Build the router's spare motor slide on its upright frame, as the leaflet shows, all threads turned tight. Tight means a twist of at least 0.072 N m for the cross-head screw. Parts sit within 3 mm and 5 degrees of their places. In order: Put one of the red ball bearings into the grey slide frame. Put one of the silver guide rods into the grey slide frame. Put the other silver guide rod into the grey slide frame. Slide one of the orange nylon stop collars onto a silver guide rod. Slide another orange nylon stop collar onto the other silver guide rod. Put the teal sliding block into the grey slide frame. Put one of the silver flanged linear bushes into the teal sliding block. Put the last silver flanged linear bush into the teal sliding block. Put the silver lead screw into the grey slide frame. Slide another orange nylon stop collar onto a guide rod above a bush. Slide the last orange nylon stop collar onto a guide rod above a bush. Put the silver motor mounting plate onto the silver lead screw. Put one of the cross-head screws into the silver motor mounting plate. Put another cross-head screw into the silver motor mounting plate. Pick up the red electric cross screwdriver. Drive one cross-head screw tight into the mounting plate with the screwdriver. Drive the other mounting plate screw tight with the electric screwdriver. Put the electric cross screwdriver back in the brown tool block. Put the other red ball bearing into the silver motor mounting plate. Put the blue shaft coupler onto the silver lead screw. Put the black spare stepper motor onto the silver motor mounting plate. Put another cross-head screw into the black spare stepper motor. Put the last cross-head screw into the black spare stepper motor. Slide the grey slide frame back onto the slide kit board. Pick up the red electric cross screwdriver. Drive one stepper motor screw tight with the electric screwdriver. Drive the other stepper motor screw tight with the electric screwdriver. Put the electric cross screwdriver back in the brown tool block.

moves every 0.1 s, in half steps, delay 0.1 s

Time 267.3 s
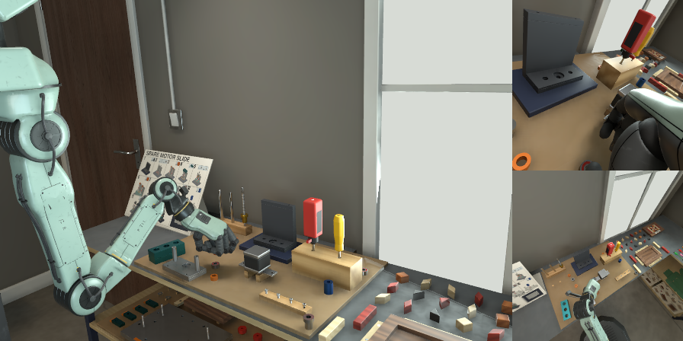C515 R461648558508597523595500468021t522528629i523584630m508552590r487548580e380637493

R499520498503504498500t500501500i500499500m499500500
Rt500499501i500501501r500500501
R500500500m501500500
hold
R500502500
R500512500
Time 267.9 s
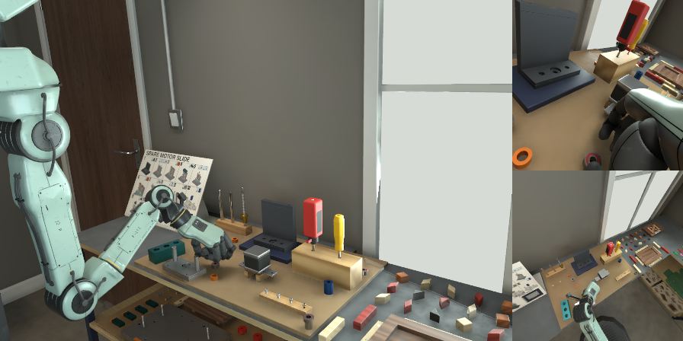C515 R460650558509597524594499467021t522528629i523584631m508552589r487548580e379637491

R499524498
R499524498501502502500
R499520498
R500518500500500500500
R500518500
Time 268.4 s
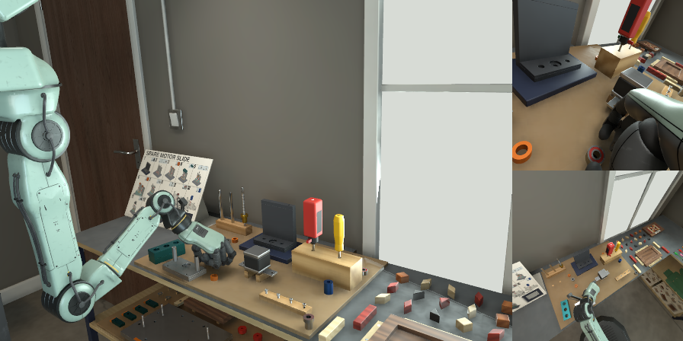C515 R460655558508597525594500466021t522528629i523584631m508552589r487548580e377637489

R500512500
hold
hold
Rt500504500i500496500
Rt500505500i501495500
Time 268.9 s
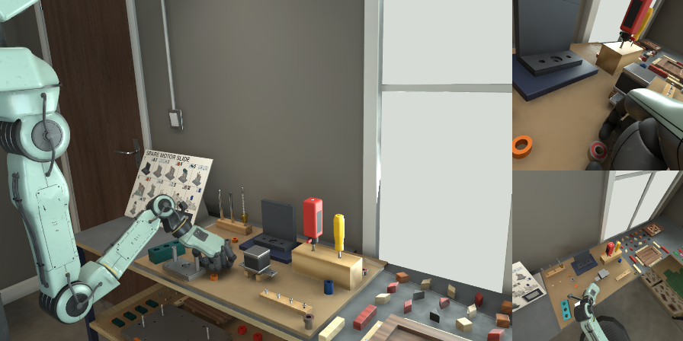C515 R460658558509597524594500466021t522528629i523584631m508552589r487548580e377637488

Ri501495500
Ri501495500
Rt500502500i500495500
Rt500502500i500495500
Rt500503500i500498500
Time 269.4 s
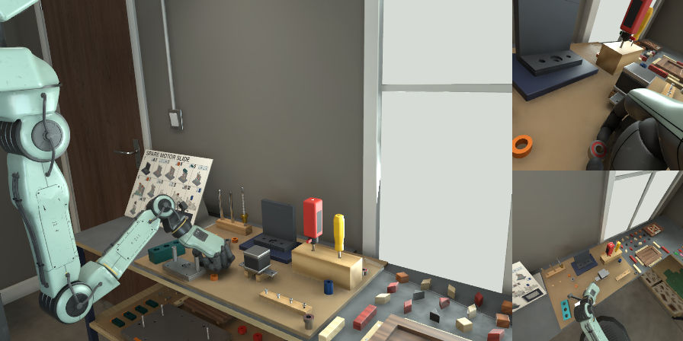C515 R460658558509597524594500466011t522534629i524576631m508552589r487548580e377637488

Rt500500499i500498499r500500499
Rt500502498i501497498m500500497r500500497
Rt500504498i501495497m500499496r500500496
Rt500502499i500497498m500500496r500500496
Rt500499500i500499499m500500496r500500496
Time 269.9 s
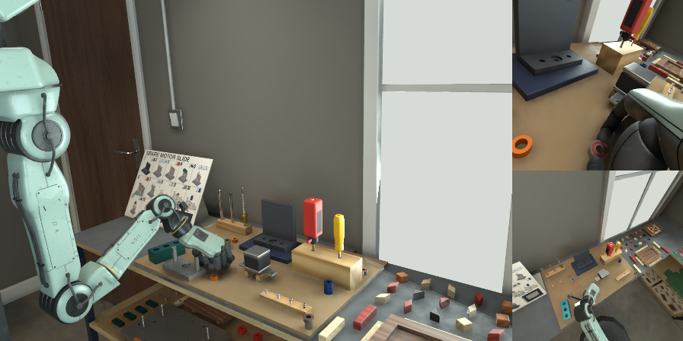C515 R460658558509597524594500466009t523535628i524575630m508552586r487548577e377637488

Rm500500496r500500497
Rm500500497r500501497
Rt500502500i500497500m500501498
R500496500r500501499
R500492500
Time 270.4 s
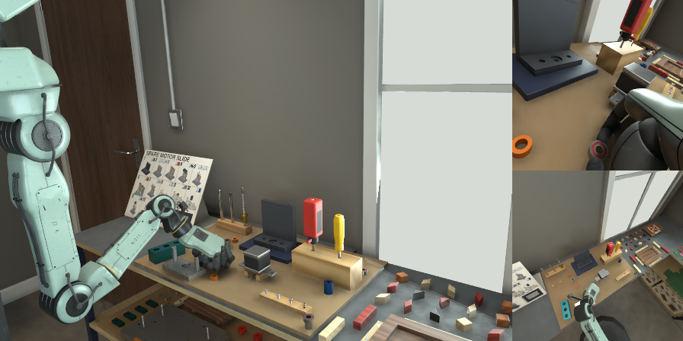C515 R460658558509597524594500466010t523534629i524575630m508553581r487549572e377637488

R509486506500502500500t500502499
R529476515500508500500
R551470527500512500500
R571470537500518500500
R585470543500522500500
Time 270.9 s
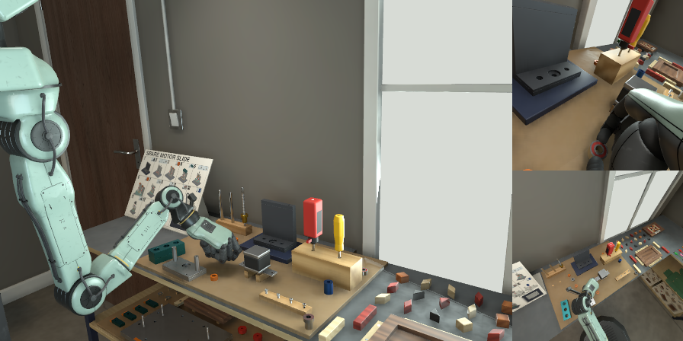C515 R471651563511597524591500458010t523535629i524575631m508553581r487550572e386636500

R589468545500522500500i501496498
R587468545500522500500t500502499m500500499r500501499
R585468543499524498500t500503499i501495498m500500498r500501498
R584474544499524498500m500500497r500501498
R582486548500522500500t500504498i501494497m500501497r500501498
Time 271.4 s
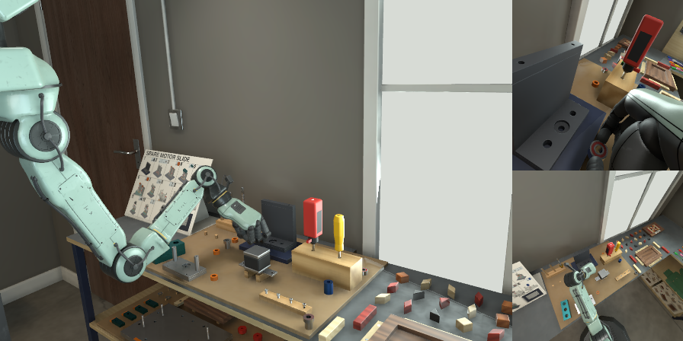C515 R493644574515597521580500440010t523535629i524575631m508553579r487551570e404628518

R569502545502520499500t500505498r500501498
R543522533500514497500m500501498
R519534518500508497500
R506526508
R500510503
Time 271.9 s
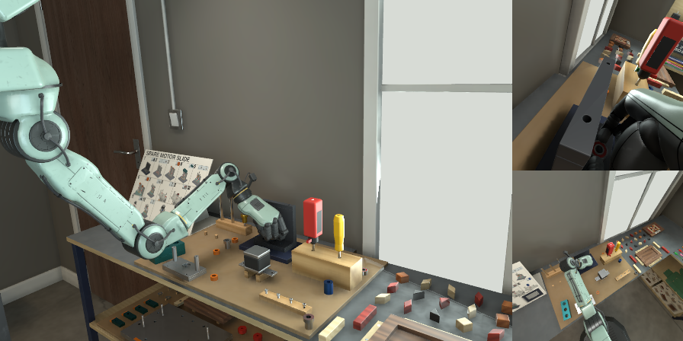C515 R506648584518597518571500430010t523535629i524575631m508554576r487552568e416618531

R497504500500500500500t500503498i501495498r500500499
Rt500501499i501496499
Ri500497499m500499502r500499501
Rm500499503r500499503
Rm500499503r500499503
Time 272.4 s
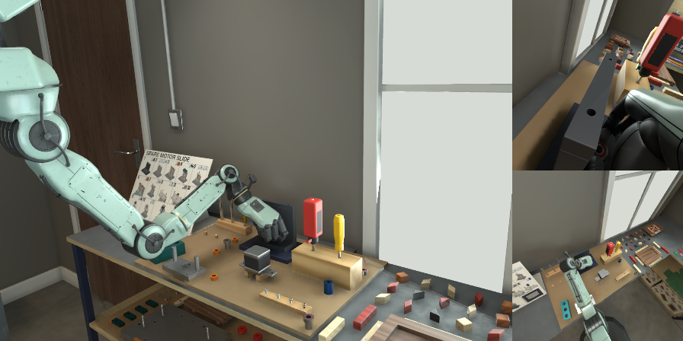C515 R506648584518597518571500430010t523535629i524575631m508554578r487551569e416619531

R498502497m500500502r500499502
R495504496499500498500
R495504496497500500500
R496504498
R499506498
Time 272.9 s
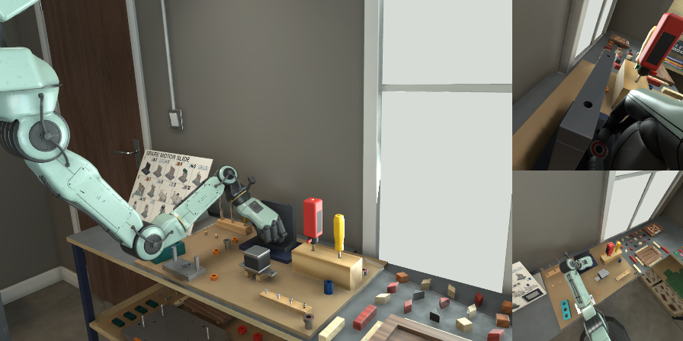C515 R505649583518597517571499430010t523535629i524575631m508554580r487550571e415619530

R499506498
R500504500
hold
Ri501496498m500499501r500500501
R501504502t499502499i501495498m500499500r500501500
R502504503m500500498r500501499
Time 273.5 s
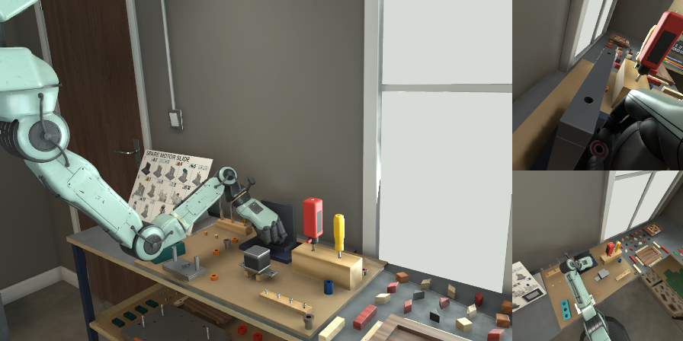C515 R505650583518597517571499430010t523535628i524575631m508553580r487550571e415619530

Rt500503499i501494497m500501497r500501498
Rr500501497
R503504500i501493497m500501498
Rt500503499
R503504500
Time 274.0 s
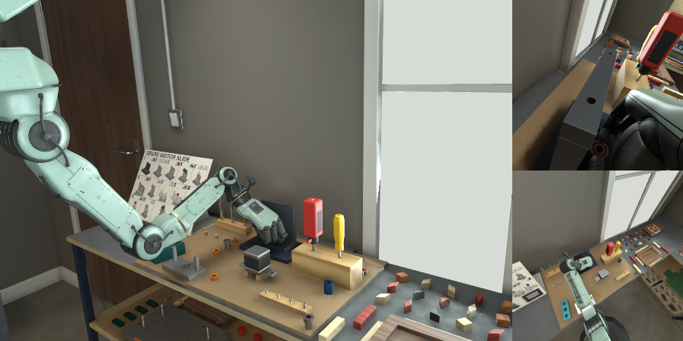C515 R505650583518597517571499430009t522536628i524575630m508554577r487552568e415619530

hold
R502504503
R501504504
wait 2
R500504500
R499504498
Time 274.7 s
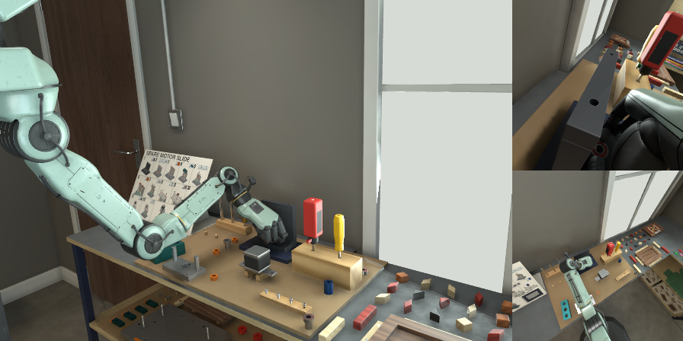C515 R506650583518597517571499430009t522536628i524575630m508554576r487552568e415619531

hold
hold
R499500498
R499498498
R499498498t500502499i501494497
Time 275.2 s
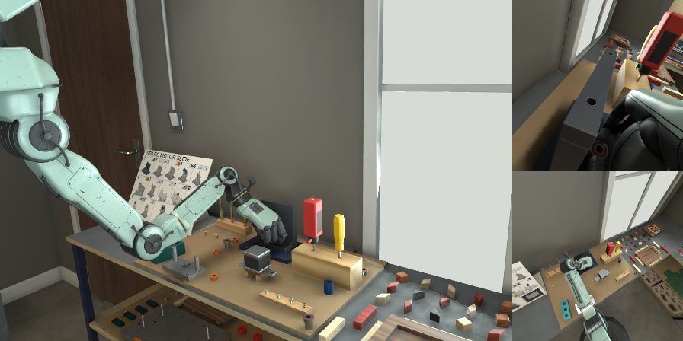C515 R505650583518597517571499430010t523536628i524575630m508554576r487552568e415619530

R498498497t500501500i501496498
R498500497t499500500m500499502r500499501
R499502498m500499503r500499502
R500504500m500499503r500499503
R501506502
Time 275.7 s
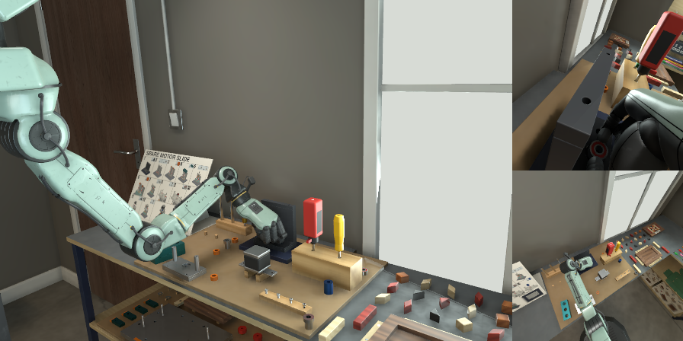C515 R505650583518597517571499430010t522535629i524575630m508553579r487551569e415620530

Rt500501500m500500501
R501504502
Rt500502499i500495498m500500499r500500499
R501504504i501494498m500500498r500501498
R502504503t500503499m500501497
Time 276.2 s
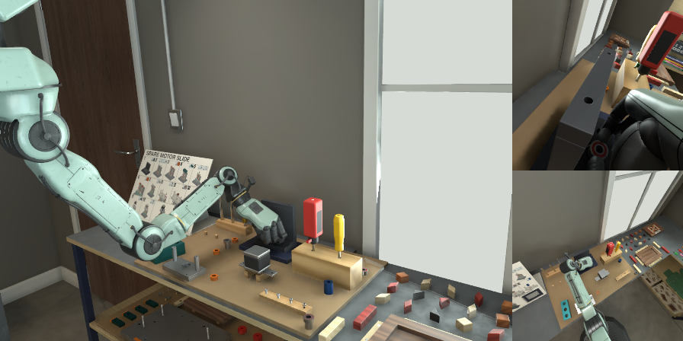C515 R505650583518597517571499430009t522535628i524575630m508553579r487550570e415619530

Ri501493497r500501498
R503504500
R504504499m500500499
R503504500
R501504502
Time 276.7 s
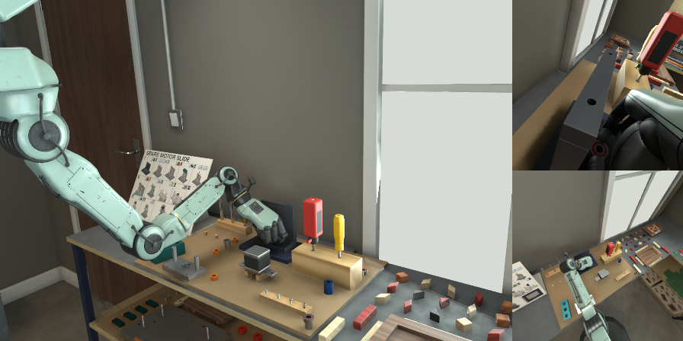C515 R506650583518597517571499430009t522536628i524575630m508554576r487552568e415619530

R500504503
hold
hold
R501504502
R500504500
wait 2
R500500500
R499498498
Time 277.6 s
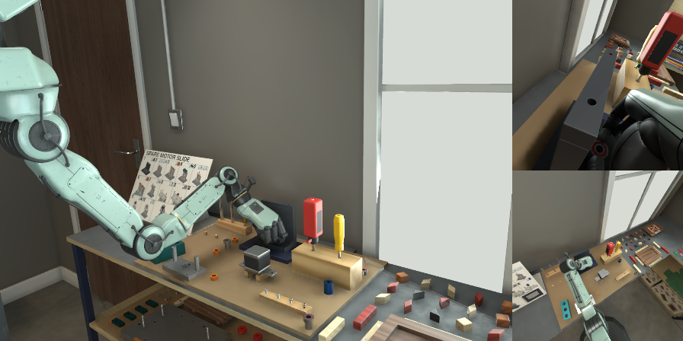C515 R506650583518597517571499430009t522536628i524575630m508554576r487552568e415619530

R497498500i501494497
R496498498t500501500i501496498
R498500497t501500500m500500502r500499501
R499504498t500500499m500499503r500499502
Rm500499503r500499503
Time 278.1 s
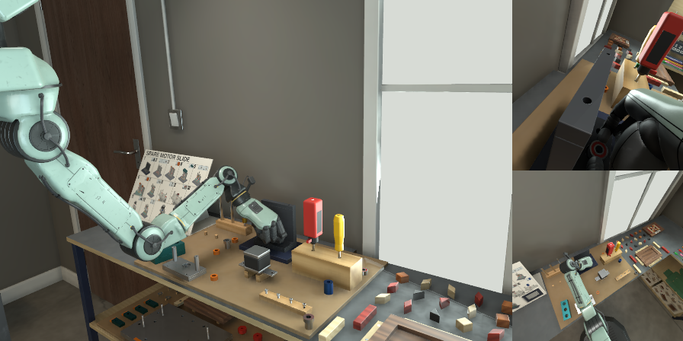C515 R505650583518597517571499430010t523535629i524575630m508554576r487551568e415620530

R501504502m500499502
R501504502
R501504502t500501500m500500501
R502504503t500502500i501495498m500501500r500500499
Rm500501498
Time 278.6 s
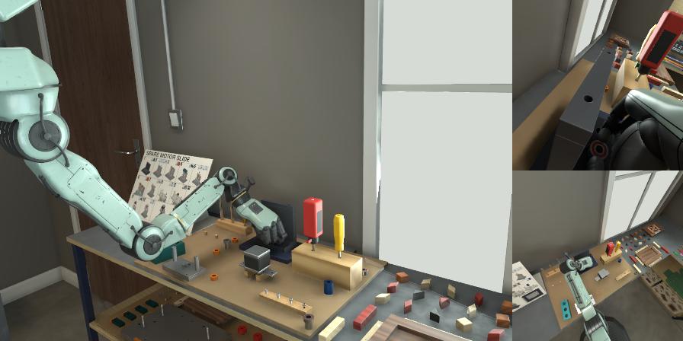C515 R505650583518597517571499430010t523535628i524575630m508553580r487550571e415619530

Rt500503500i501494498m500501497r500501498
R503504500r500501498
R506504501i501493497m500500498
Rt501503499r500500499
hold
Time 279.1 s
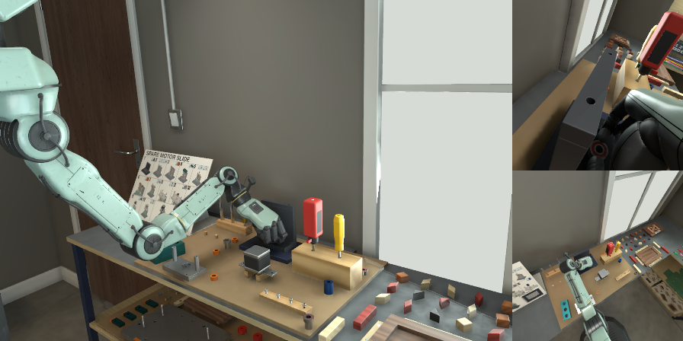C515 R505650583518597517571499430010t522535628i524575630m508554577r487551568e415619530

R501504502
R500504503
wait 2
R501504502
R500504500
hold
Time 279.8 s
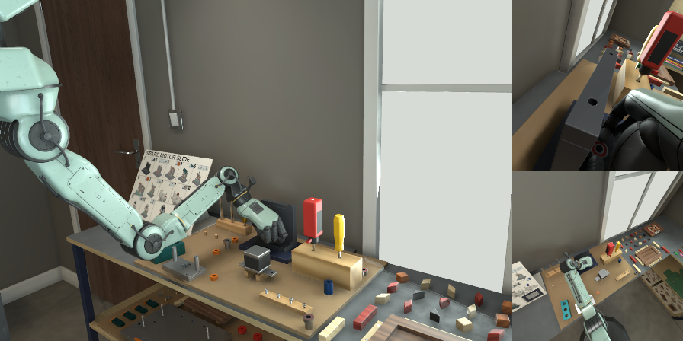C515 R506650583518597517571499430009t523536628i524575630m508554576r487551568e415619530

R500504500
hold
hold
R500500500
R500498500
R499496498t499502499i501494497r500501499
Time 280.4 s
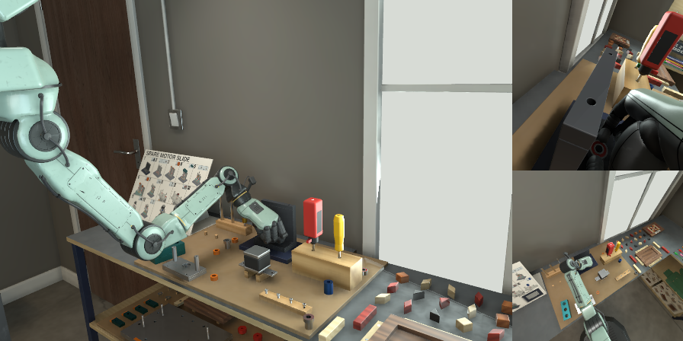C515 R506650583518597517571499430009t523535628i524575630m508554576r487551568e415619530

R496498498t499500500i501496498
R496502498m500500502r500499502
R499504498i500496499m500499503
Rm500499503r500499503
R500504500m500500502
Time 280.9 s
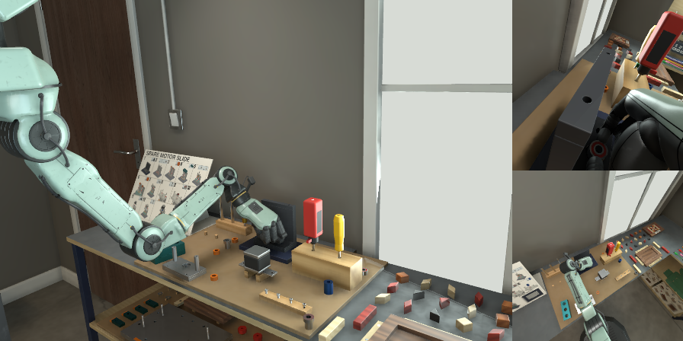C515 R505650583518597517571499430010t523535629i524575631m508553579r487551570e415619530

R501506502i501496498
Rt499502499i501495497
R501504502m500500498r500500499
R502504503t500503499i501494497m500500497r500501498
Rt500503499m500501497
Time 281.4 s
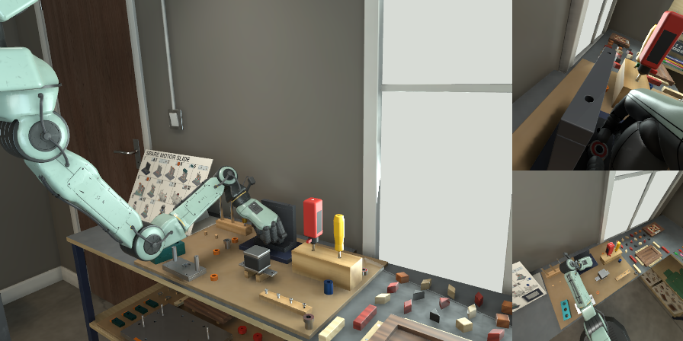C515 R505650583518597517571499430009t522535628i524575630m508553578r487551570e415619530

R503504500i501493497r500501498
R504504499
R504504499m500500499
R503504500
R501504502
R500504503
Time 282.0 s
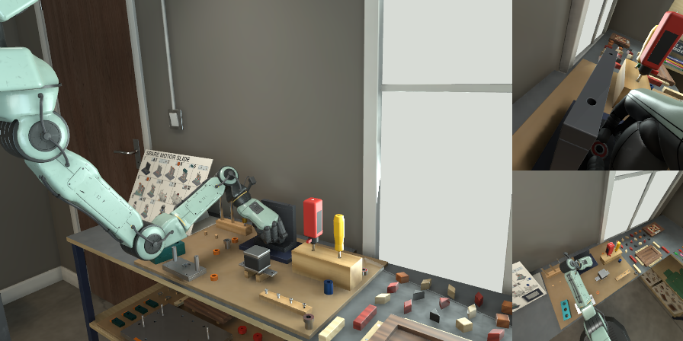C515 R506650583518597517571499430010t523536628i524575630m508554576r487552568e415619530

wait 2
R501504502
R500504500
hold
R500504500
hold
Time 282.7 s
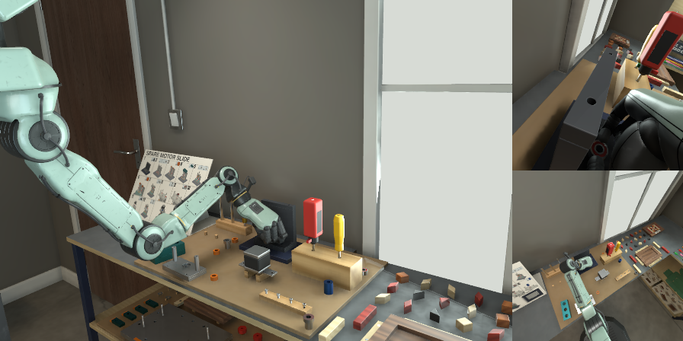C515 R505650583518597517571499430009t523536628i524575630m508554576r487552568e415619530

hold
R500500500
R500498500
R500494500i501494497
R500492500t499500500i501496498
Rm500499502r500499502
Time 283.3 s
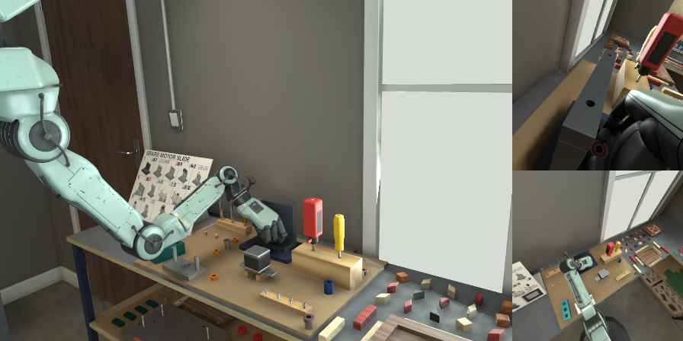C515 R505649583518597517571499430010t523535629i524575630m508554576r487552568e415619530

Rm500499503
Rt500501499m500499504r500499503
Ri500497499r500499502
hold
R500500500498500507500
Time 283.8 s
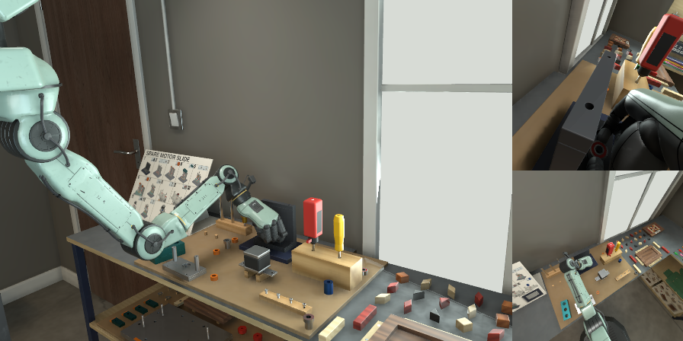C515 R505649583518597517571499430010t522535629i524575630m508553580r487550571e415619530

R502500499496500511500
R502500499494500509500i501496498
R500504500493500508500
Rm500500501
R500502500i500497499
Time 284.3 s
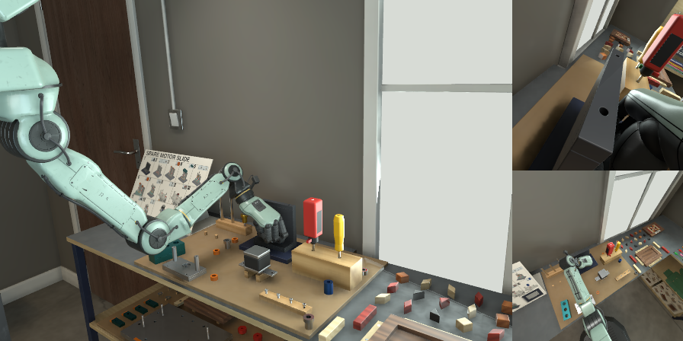C515 R505649583511599513571501430010t522535629i524575630m508553580r487550571e418616533

hold
hold
R501500502
R502502503
hold
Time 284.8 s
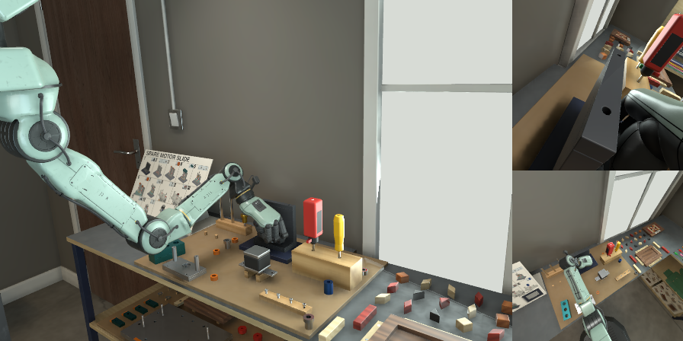C515 R505650583511599513571501430010t522535629i524575630m508553581r487550571e418616533

hold
R500502500502500499500
R500502500503500498500
R500502500503500498500
R500502500503500498500t500502499i501496498m500500499
Ri501495498m500500498r500501499
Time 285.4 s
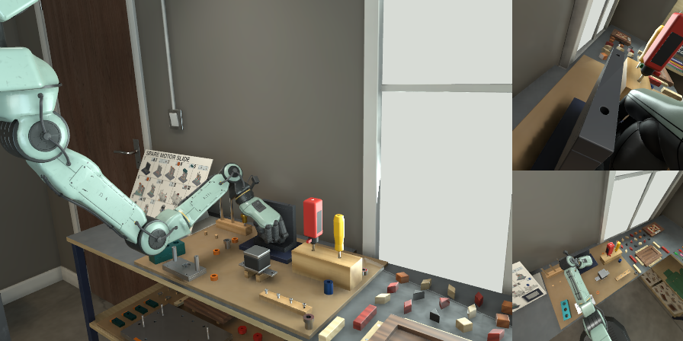C515 R506650583513598515571502430010t522535629i524575630m508553581r487550571e417617532

Rt500503499m500501497r500501498
Rt500503499i501494498m500501497r500501497
Rt500504498i501493497
Rt500503499i501495498
Rt500501500i500498500m500500501r500500501
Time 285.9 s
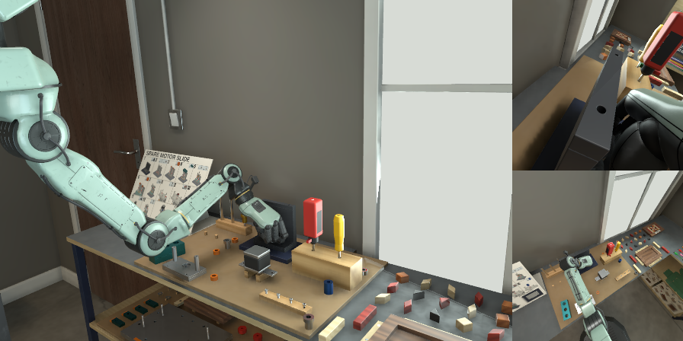C515 R506650583513598515571502430010t523535628i524575630m508554577r487551568e417617532

Rt500499500i500501500
hold
Rt500499500i500501500
Rt500498500i500501500
Rt500496500i500503500
Rt500495501i499504500
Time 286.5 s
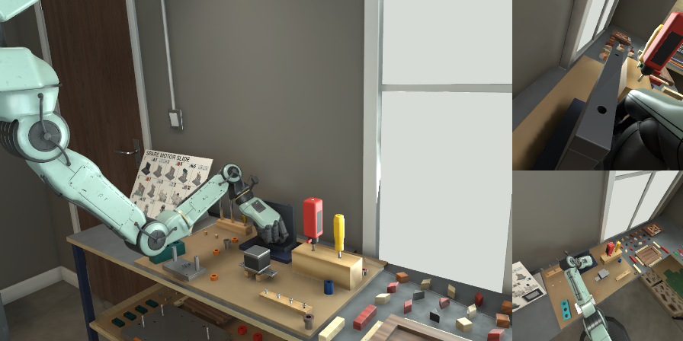C515 R506650583513598515571502430012t523534628i524576630m508554578r487551569e417617532

R500502500t500496500i499504500
Ri499503500
hold
Ri500503501m499499512r500497511
Ri500500501
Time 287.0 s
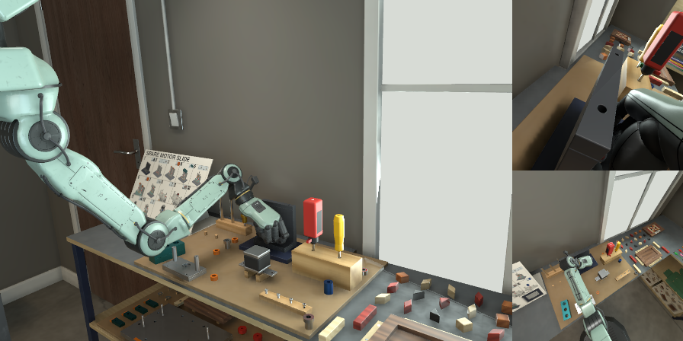C515 R506650583513598515571502430019t523529628i523580629m508554578r487551569e417617532

Rt500503500i500498500m500500506r500499506
Rt500505499i500495499m500500496r500501497
Rt500506499m500500496r500500496
R500496500m500500496r500500497
R499486498i500501500m500500496r500500497
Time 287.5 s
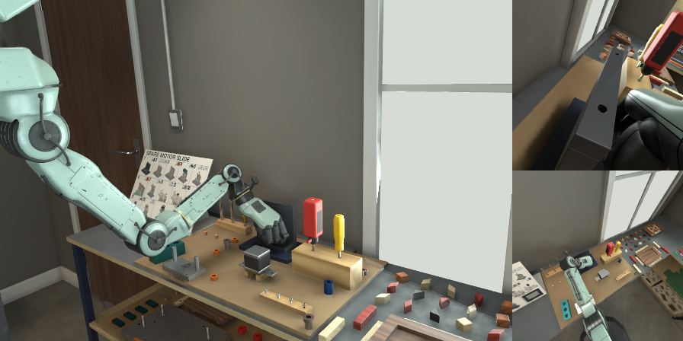C515 R506650583513598515571502430011t523534627i524576629m508553585r487549575e417617532

R487472492498494501500t500499501i500504501r500500497
R476464488498490501500t499496501i499505501m500500507r500499506
R479468489498490501500i499503501m500500507
R488484494t500498501m500500506r500500505
Rm500500502
